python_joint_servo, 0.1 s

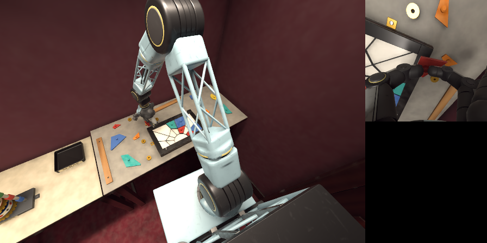R joints -4 36 12 114 -13 31 -2, 645 148 936, 2 1 -100, 89 46 2, 7, tips 0 -17 157, 30 125 157, 0 13 159, -30 121 160. Torso joints 560. Base. Head -24 52. Camera 9 173 1705, 57 -25 -79, -40 -92 0
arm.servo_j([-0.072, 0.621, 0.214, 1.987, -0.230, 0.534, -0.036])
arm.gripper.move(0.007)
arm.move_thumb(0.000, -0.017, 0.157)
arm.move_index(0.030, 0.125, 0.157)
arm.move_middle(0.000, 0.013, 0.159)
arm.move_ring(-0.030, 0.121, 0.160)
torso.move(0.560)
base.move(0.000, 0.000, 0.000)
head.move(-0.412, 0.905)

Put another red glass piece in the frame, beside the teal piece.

arm.servo_j([-0.077, 0.553, 0.134, 2.105, -0.148, 0.481, 0.148])
arm.gripper.move(0.000)
arm.move_thumb(0.000, -0.005, 0.149)
arm.move_middle(0.000, -0.008, 0.146)
arm.move_ring(-0.030, 0.126, 0.155)
